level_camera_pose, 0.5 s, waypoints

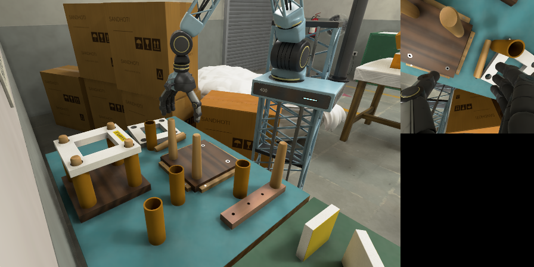R -77 385 909, -3 100 2, -84 -4 54, 122, tips 0 -76 176, 30 70 178, 0 69 178, -30 70 178. Base. Camera 1453, 0 47 88, 100 0 0
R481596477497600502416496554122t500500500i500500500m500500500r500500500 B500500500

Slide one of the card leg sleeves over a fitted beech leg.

R452598480499600500401499488088t500515500i500479500m500479500r500479500
